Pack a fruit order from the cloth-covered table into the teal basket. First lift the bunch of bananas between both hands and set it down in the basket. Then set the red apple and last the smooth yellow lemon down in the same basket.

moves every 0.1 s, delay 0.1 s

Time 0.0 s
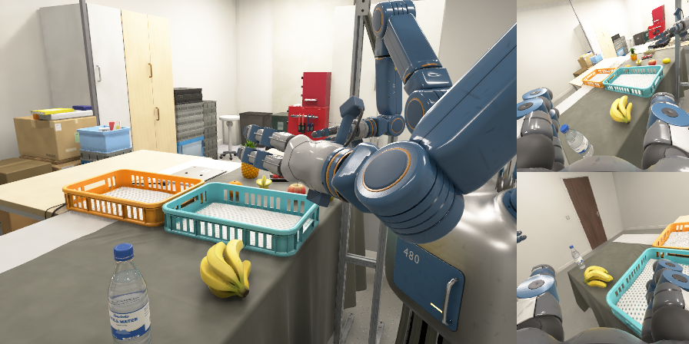C515 R553543519408508462467535588115t500428616i515570617m485570617e595462530 L513528379464507593589533532114t500572616i515429617m485429617e590473338

hold
R500501500 L500501500
R500506500e500506500 L500506500e500506500
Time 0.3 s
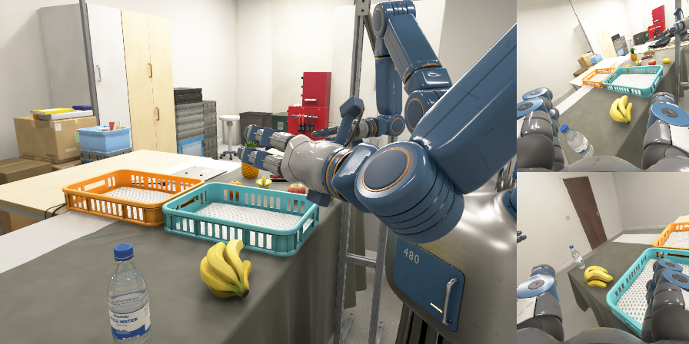C515 R553543519408508462467535588115t500428616i515570617m485570617e595462530 L513528379464507593589533532114t500572616i515429617m485429617e590473338

R500512500e500513499 L500512500e500513500
R500518500e500518499 L500518500e500518500
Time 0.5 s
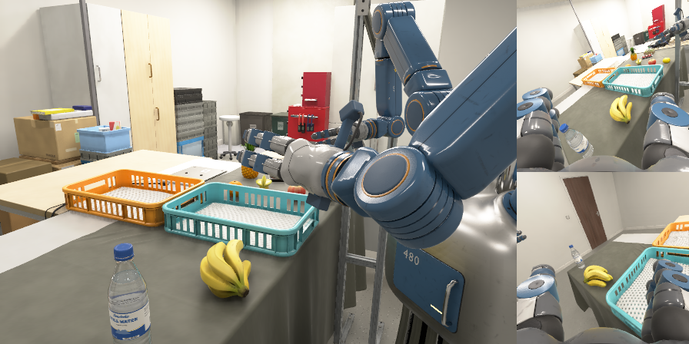C515 R553545519408508462467535588115t500428616i515570617m485570617e595463530 L513530379464507593589533532114t500572616i515429617m485429617e590474338

R500522500e500522502 L500522500e499521499
R501525500e500525505 L501525500e498523499
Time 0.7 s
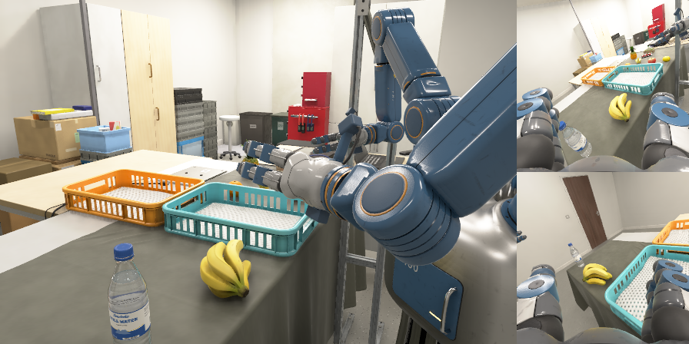C515 R553551519408508462467535588115t500428616i515570617m485570617e595470531 L513536379464507593589533532114t500572616i515429617m485429617e589480338

R501523500e500523503 L501522500e499521499
R500520500e500520500 L500520500e500520500
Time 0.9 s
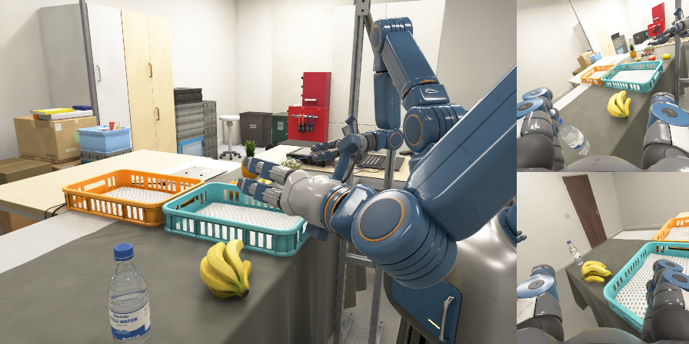C515 R553555519408508462467535588115t500428616i515570617m485570617e595473532 L513541379464507593589533532114t500572616i515429617m485429617e589483338

R500519500e500519499 L500519500e500520500
R500520500e500520500 L500520500e500520500
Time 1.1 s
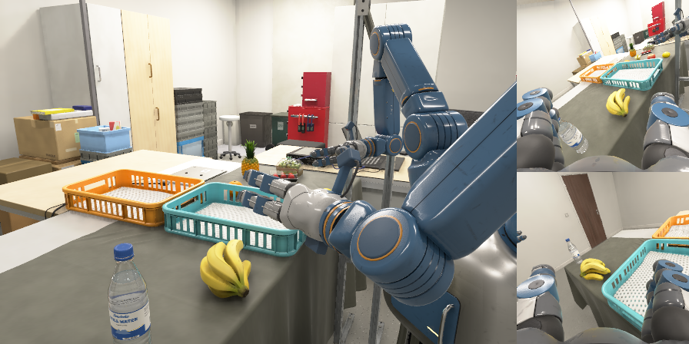C515 R553560519408508462467535588115t500428616i515570617m485570617e595479532 L513546379464507593589533532114t500572616i515429617m485429617e589490338

R500520500e500520500 L500520500e500520500
R500518500e500519499 L500518500e501519500
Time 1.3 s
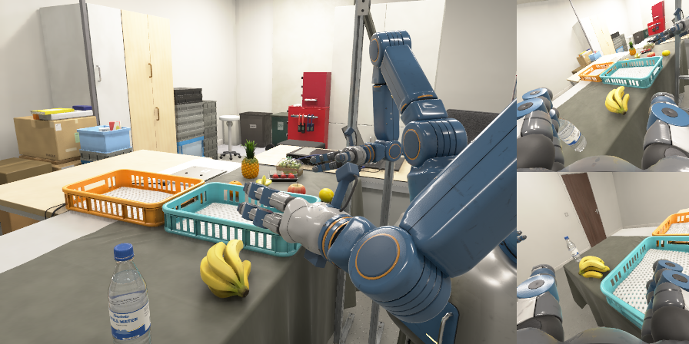C515 R553564519408508462467535588115t500428616i515570617m485570617e595482532 L513550379464507593589533532114t500572616i515429617m485429617e589492338

R500518500e500519499 L500518500e501519500
R501519500e500519500 L501519500e500519500
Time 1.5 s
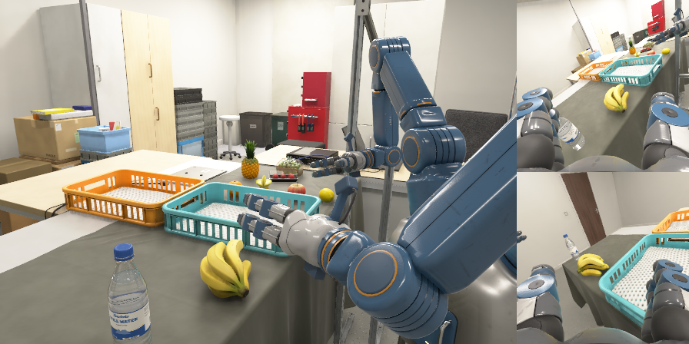C515 R553569519408508462467535588115t500428616i515570617m485570617e595488532 L513555379464507593589533532114t500572616i515429617m485429617e589499338

R501519500e500519500 L501519500e500519500
R500519500e500519500 L500519500e500519500
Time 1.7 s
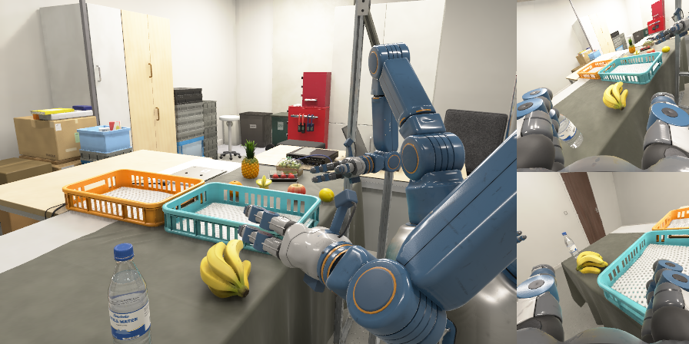C515 R553572519408508462467535588115t500428616i515570617m485570617e595490532 L513558379464507593589533532114t500572616i515429617m485429617e589501338

R500519500e500519499 L500519500e500519500
R500519500e500519499 L500519500e500519501
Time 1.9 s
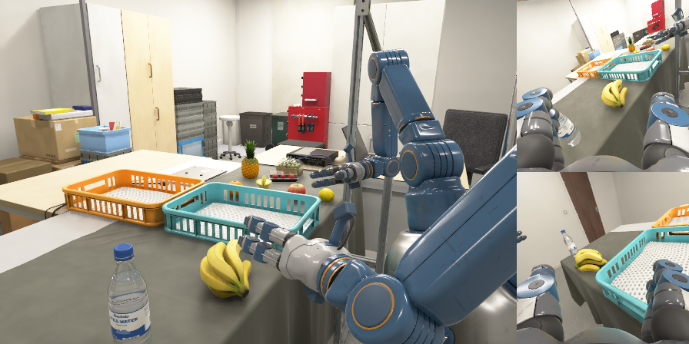C515 R553577519408508462467535588115t500428616i515570617m485570617e595495532 L513562379464507593589533532114t500572616i515429617m485429617e589505338

R500518500e500518498 L500517501e501519501
R500514500e500515495 L500514500e502517501
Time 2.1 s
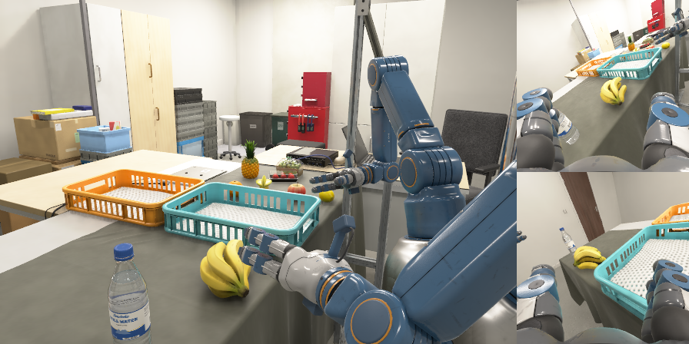C515 R553581519408508462467535588115t500428616i515570617m485570617e595499531 L513567379464507593589533532114t500572616i515429617m485429617e589509338

R500508500e500509495 L501509500e502511501
R500503500
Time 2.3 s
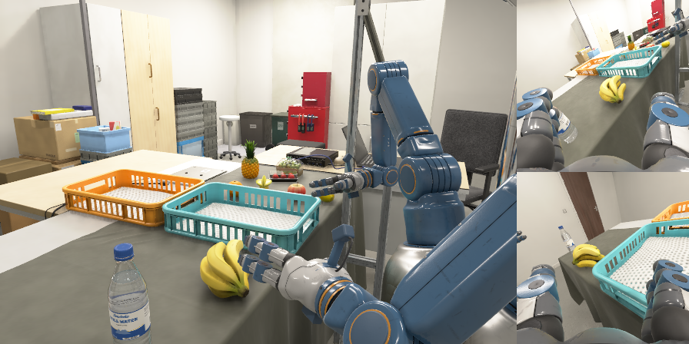C515 R553584519408508462467535588115t500428616i515570617m485570617e595503530 L513570379464507593589533532114t500572616i515429617m485429617e589513338

L500500500
hold
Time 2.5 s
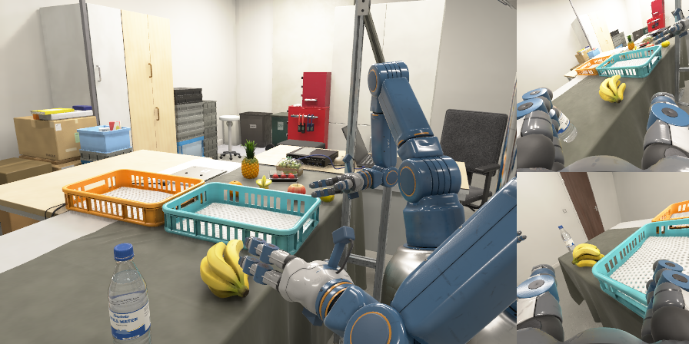C515 R553584519408508462467535588115t500428616i515570617m485570617e595503530 L513570379464507593589533532114t500572616i515429617m485429617e590514338

hold
hold
R495500496500499498500t500502500i500496500m500496500 L496503507499498497500t500497500i500504500m500504500
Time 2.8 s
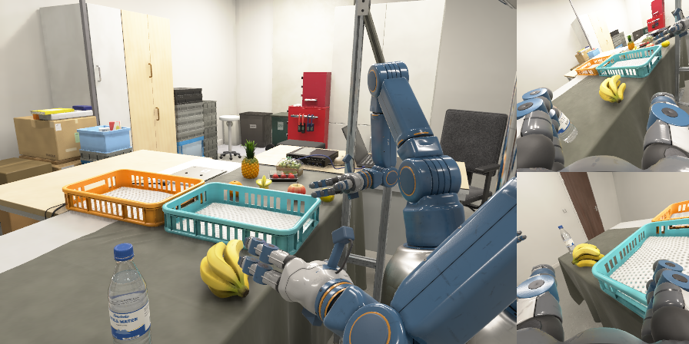C515 R553584519408508462467535588115t500428616i515570617m485570617e595503530 L513570379464507593589533532114t500572616i515429617m485429617e590514338

R489500491499498496500t500509500i500491500m500491500 L492506514499497493500t500491500i500510500m500510500
R481500486499497494500t500512500i500488500m500488500 L487509521498495490500t500488500i500512500m500512500
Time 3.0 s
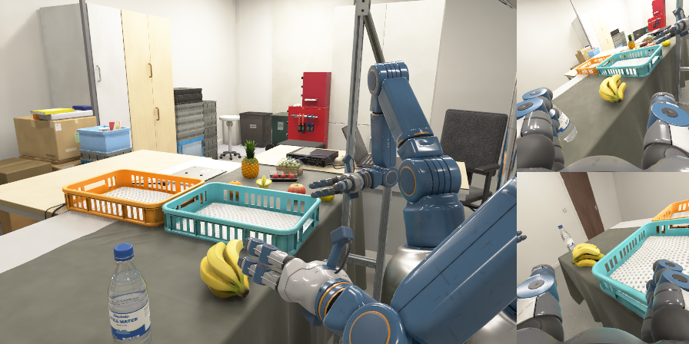C515 R551584518408510461467536587115t500429616i515568618m485568618e594502528 L512571381462509592589531534114t500570616i515432618m485432618e589514339

R475500482499497492500t500511499i500489499m500489499 L484511528497493487500t500489500i500511500m500511500
R471500478499496490500t500510499i500490499m500490499 L482512531497492485500t500489499i500511499m500511499
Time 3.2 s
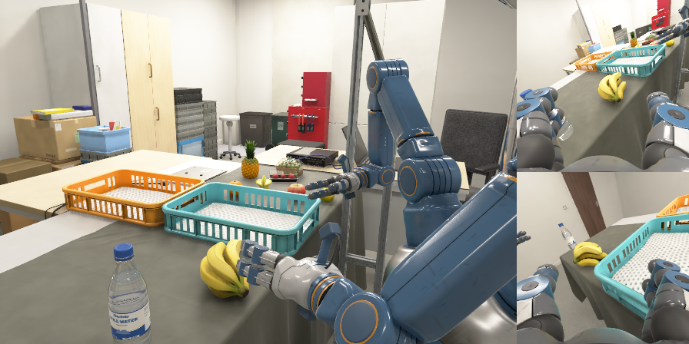C515 R548584515409513459467538586105t500435617i515563618m485563618e593501527 L510572384460512591590526536104t500565616i515438618m485438618e588513341

R468500476499495489500t500511500i500489500m500489500 L482513531497491484500t500489500i500511500m500511500
R467500476498495489500t500512500i500488500m500488500 L483513532497490484500t500489500i500511500m500511500
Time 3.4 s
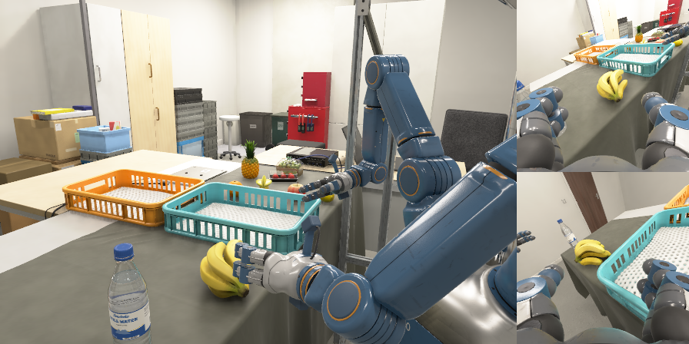C515 R541584510412519457467541585092t500441616i515556617m485556617e591497522 L506575391457519588590516541093t500559616i515443618m485443618e586512344

R467500476498495489500t500512500i500488500m500488500 L485512532497490485500t500498500i500502500m500502500
R467500476499495489500t500511500i500488500m500488500 L486512531497490485500t500491500i500507500m500507500
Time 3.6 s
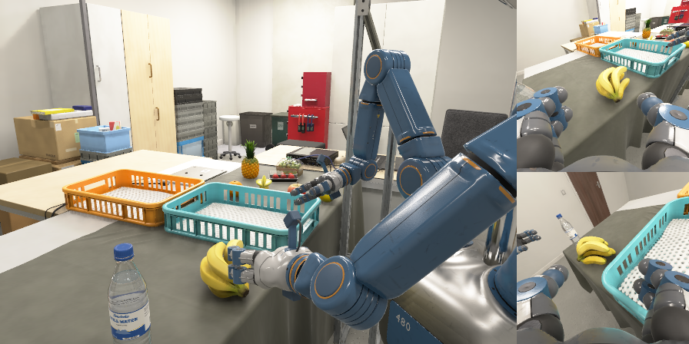C515 R532584503417527452467547582077t500449616i515549618m485549618e589494516 L501579400452528583587504549078t500551616i515451618m485451618e582510350

R467500475499495489500t500512500i500488500m500488500 L487512530497490485500t500497500i500503500m500503500
R467500475498495488500t500512500i500488500m500488500 L489512530497489485500t500494500i500505500m500505500
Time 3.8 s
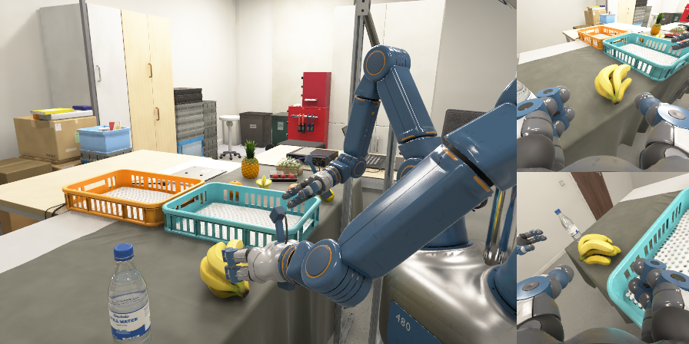C515 R526584499420532449468549581067t500454616i515544617m485544617e588493514 L498581405451533580585497553077t500551616i515451618m485451618e581510352

R467500476498495488500t500512500i500488500m500488500 L492512530496489486500t500487498i500511499m500511499
R467500476499495488500t500503499i500498499m500498499 L494512528496488487500t500500499i500501500m500501500
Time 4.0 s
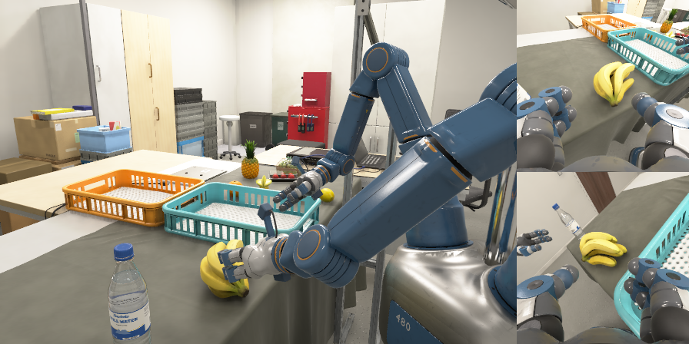C515 R517585492427540444470554578052t500462616i515536618m485536618e585492512 L495584414448543574577487562069t500546616i515455618m485455618e578508360

R467500475499495488500t500509497i500493498m500493498 L496512527497487487500t500502500
R467499475498495489500t500504500i500496500m500496500 L498511527497487488500i500496500m500496500
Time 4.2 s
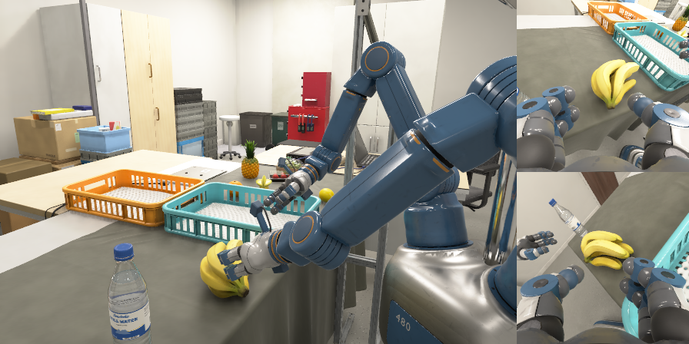C515 R511585488432544442471557577044t500466616i515533618m485533618e584492511 L494586419447548569572482567059t500541616i515459617m485459617e578508362

R467500476498495489500t500506499i500495499m500495499 L499511526496487488500i500497500m500497500e495495526
R467500476499495488500t500510497i500491498m500491498 L501511524496486489500t500502500
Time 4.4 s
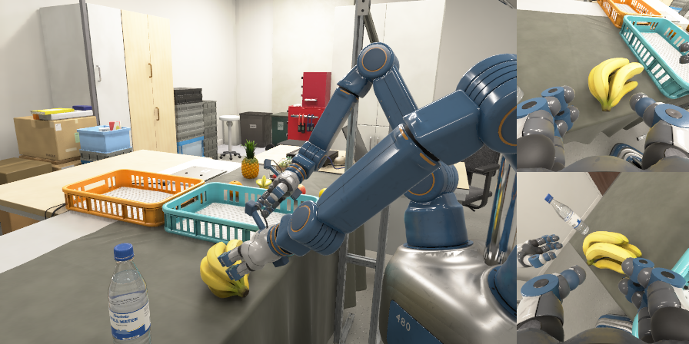C515 R504585483438549439473560575039t500469615i515531617m485531617e581494512 L494589424445555563563477575066t500545616i515456618m485456618e576507366

R467500476498495488500t500500501i500500501m500500501 L504511523496486490500
R467500476498496489500t500504499i500496499m500496499e473516502 L506512521496485490500
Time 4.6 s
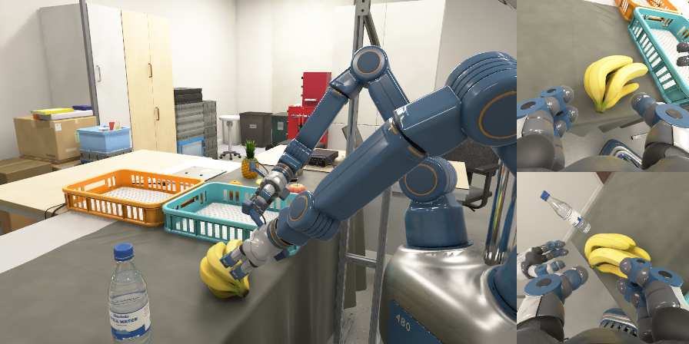C515 R494585476447555435476564573030t500474614i515527616m485527616e573498512 L494592431444563553549474583069t500546616i515455617m485455617e575505376

R467500476498496489500t500496502i500502501m500502501 L507511521495485491500
R467499476498495488500 L509509519495484492500
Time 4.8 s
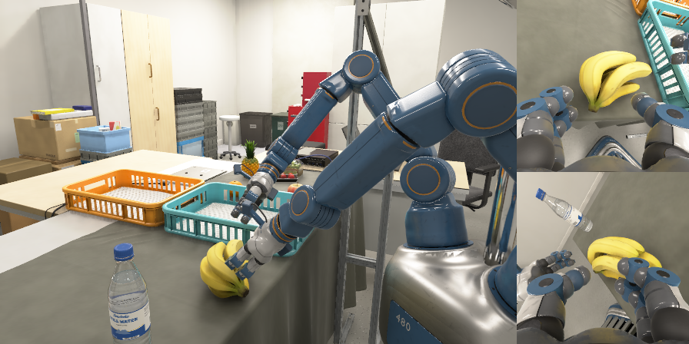C515 R487585470454558432480567571030t500473615i515526616m485526616e566502512 L495595436443569545538473589069t500547616i515455617m485455617e576503388

R467499475498495488500i500502501m500502501 L510508516495483494500
R466500475498495489500 L512508515494483495500
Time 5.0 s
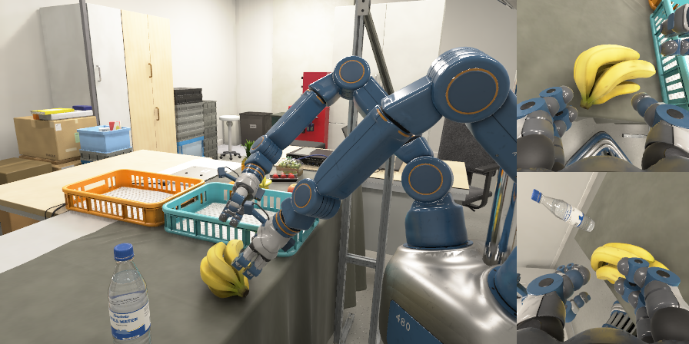C515 R481585466461560430482569570032t500472615i515527617m485527617e562503511 L497597439443573538528474592070t500547616i515455617m485455617e577502395

R467501476498495489500 L513507515494483496500
R467501475499496489500 L514507513494483496500
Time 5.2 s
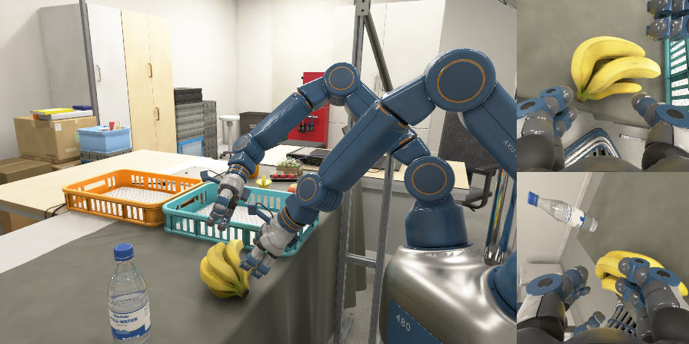C515 R473585461469562428485572568034t500471616i515528617m485528617e554508508 L499598442442577527515477596070t500547616i515455617m485455617e581501408

R467500475499496489500 L514507512494483497500
R469500478499496490500 L514507511494483498500e517508536
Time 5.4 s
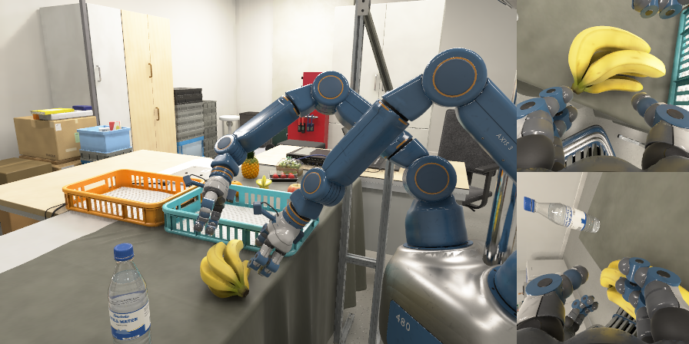C515 R466585455477564426489574567035t500471616i515528617m485528617e546514503 L503600445441579516502481598070t500547616i515455617m485455617e586502420

R473500481499497492500 L514506510494485498500e513508526
R480499484499498494500 L511504507495488499500e509506518
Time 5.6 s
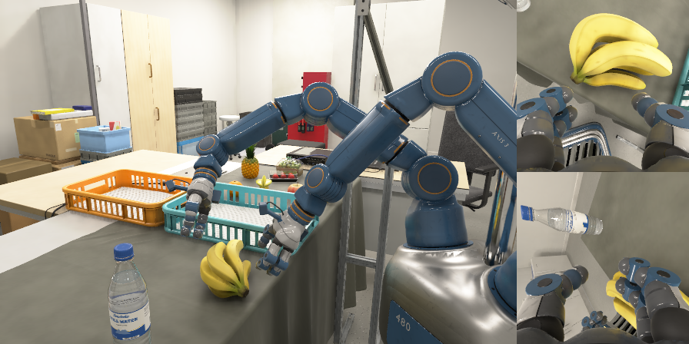C515 R458585449487565425494575566035t500471616i515528617m485528617e536525494 L506602448442581502486487598070t500547616i515455617m485455617e591504430

R487499490499498496500 L509503505497491499500e505504512
R493499496 Le502503506
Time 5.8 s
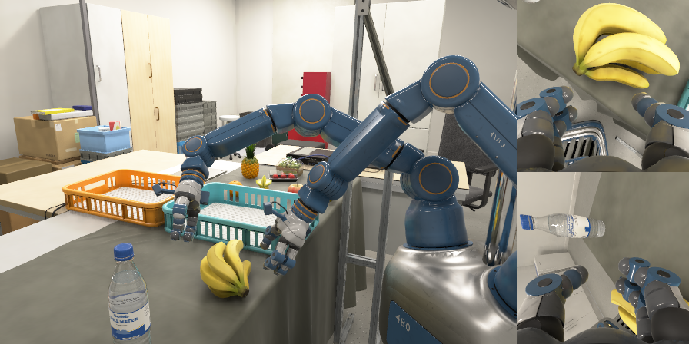C515 R454585446490565424496576565035t500471616i515528617m485528617e534528492 L508603449442582496479490597070t500547616i515455617m485455617e592505432

R497500498
hold
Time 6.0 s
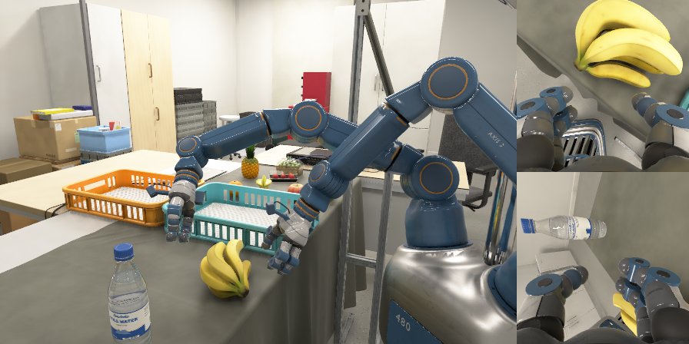C515 R452585445492565424496576565035t500470616i515528617m485528617e532531491 L509603450443582493475491596070t500547616i515455617m485455617e593505434

hold
hold
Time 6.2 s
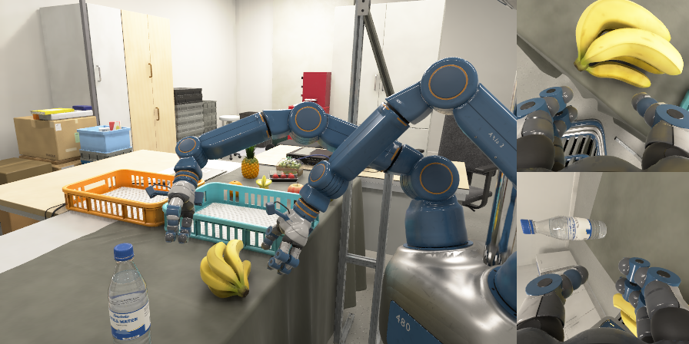C515 R452585445492564424496576565035t500470616i515528617m485528617e532531491 L509603450443582493475491597070t500547616i515455617m485455617e593505434

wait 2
R500499501
hold
R500499500
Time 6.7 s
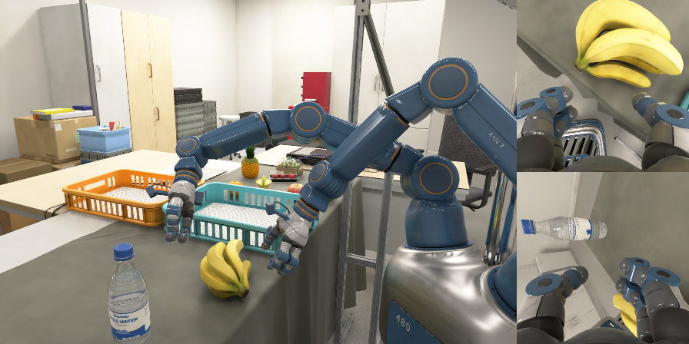C515 R452585445492564424496576565035t500470616i515528617m485528617e532531491 L509603450443582493476491597070t500547616i515455617m485455617e593505434

hold
hold
R501507498 L498503503
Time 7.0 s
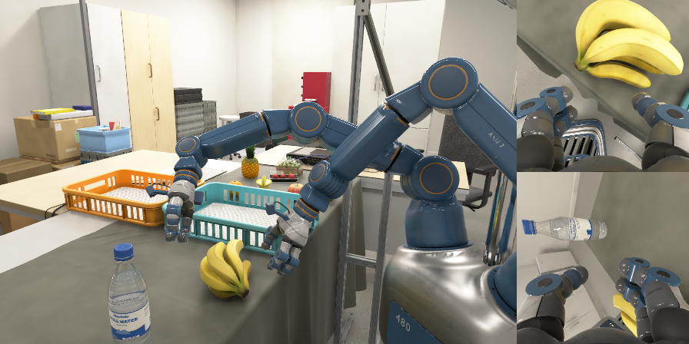C515 R452585445492564424496576565035t500470616i515528617m485528617e532531491 L509603450443582493476491597070t500547616i515455617m485455617e593505434

R502516496 L494507507
R503526495 L489511511500499500500
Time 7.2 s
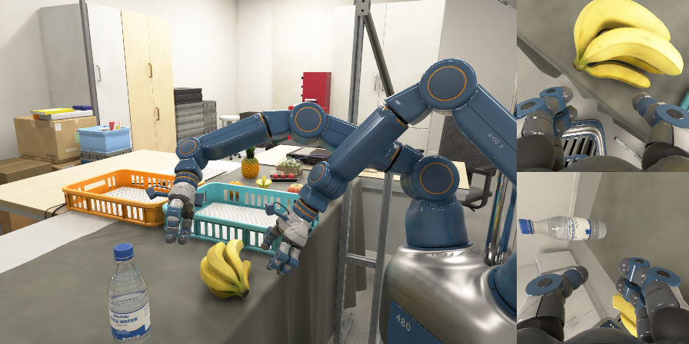C515 R453587445492564424496576565035t500470616i515528617m485528617e531531491 L509604451443582493476491597070t500547616i515455617m485455617e592506434

R503532493 L487514513
R503533493 L486515513
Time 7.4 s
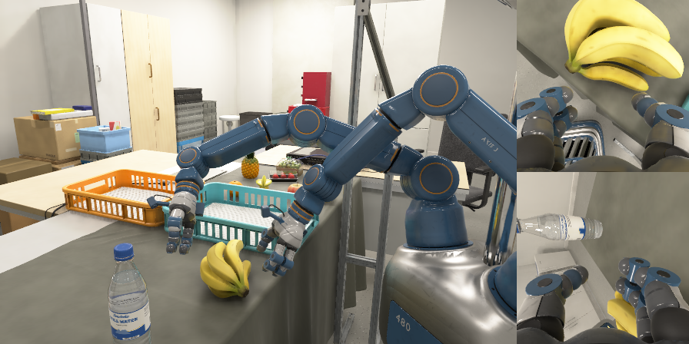C515 R453594443492564424496576565035t500470616i515528617m485528617e531533491 L506607454443582493475491596070t500547616i515455617m485455617e590509435

R503531493 L485514512
R504529494 L486511510e484515499
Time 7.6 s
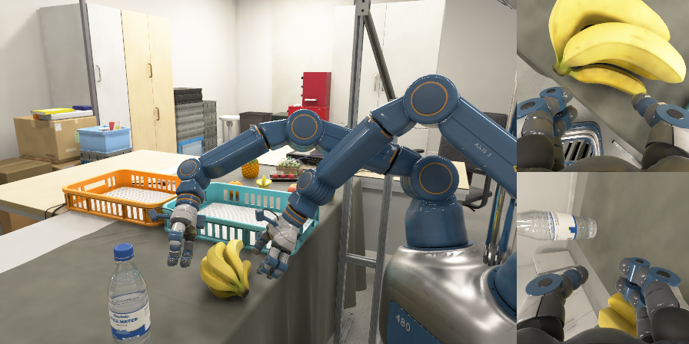C515 R454603441492564424496576565035t500470616i515528617m485528617e529537490 L502611457443582493475491596070t500547616i515455617m485455617e585515437

R505526495 L488508507
R506517496 L490505504
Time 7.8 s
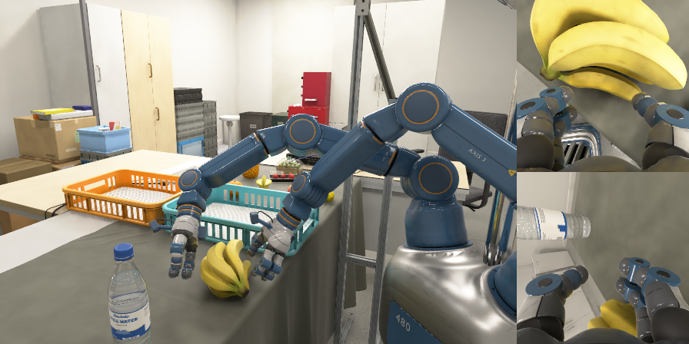C515 R455607440492564424496576565035t500470616i515528617m485528617e529539490 L499613458443582493475491596070t500547616i515455617m485455617e583516437

R508509498 L492502502
R510503499 L492501501
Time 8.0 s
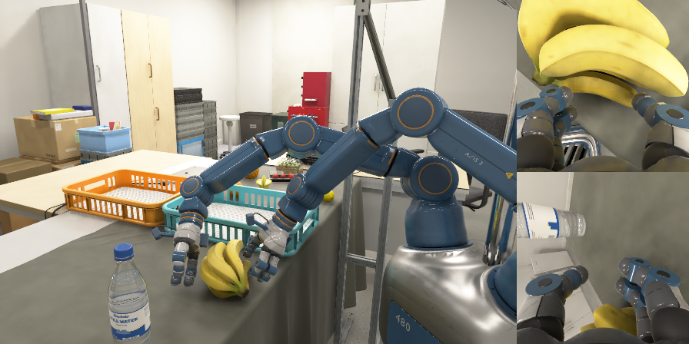C515 R456611440492564424496576565035t500470616i515528617m485528617e528540491 L497614459443582493475491596070t500547616i515455617m485455617e580519436

R510500500 L491500500
R508499500 L492499499
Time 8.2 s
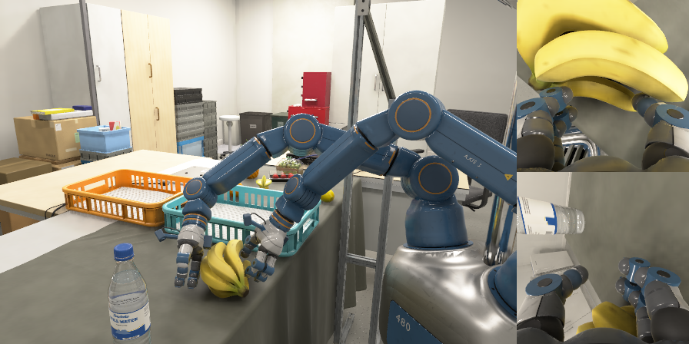C515 R458611439492564424496576565035t500470616i515528617m485528617e529539492 L495614459443582493475491596070t500547616i515455617m485455617e580520436

R508500501 L492498500
R509501502500500499500 L492498499
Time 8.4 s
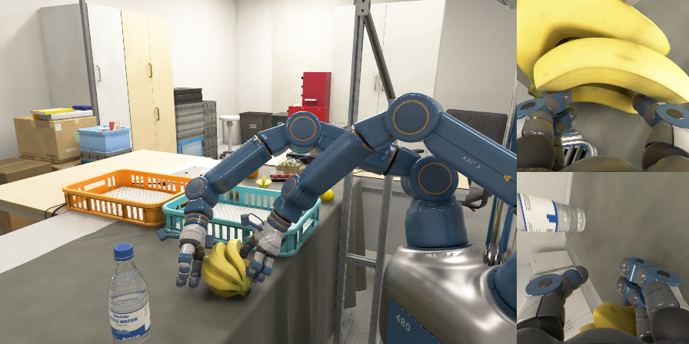C515 R459611439492564424495576565035t500470616i515528617m486528617e529538492 L494614460443582493475491596069t500547616i514454617m485455617e578521435

R508501502 L492498498
hold
